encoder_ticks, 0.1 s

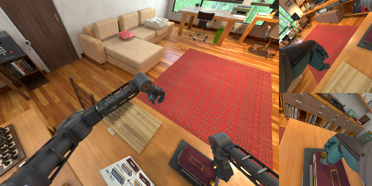R joints 64 46 -93 81 -106 103 -1, 463 -358 79, 1 0 -100, -76 -65 -1, 32, tips 15 23 124, 24 70 125, 6 70 125, -10 41 66. L joints 57 22 -47 81 55 -74 -3, 646 73 280, -2 3 -100, -73 69 3, 20, tips 15 -29 125, 24 -64 126, 6 -65 125, -10 -41 66. Torso joints 457. Base. Camera 233 28 819, 62 24 -75, 36 -93 0
2782,2566,990,2970,838,3221,2034,32,15,23,124,24,70,125,6,70,125,-10,41,66,2695,2299,1512,2966,2669,1202,2013,20,15,-29,125,24,-64,126,6,-65,125,-10,-41,66,457,0,0,2048

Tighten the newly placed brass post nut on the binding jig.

2812,2600,916,3093,691,3180,1853,32,15,23,124,23,71,125,6,70,125,-10,41,66,2695,2299,1512,2967,2669,1202,2014,20,15,-29,125,24,-64,126,6,-65,125,-10,-41,66,457,0,0,2048
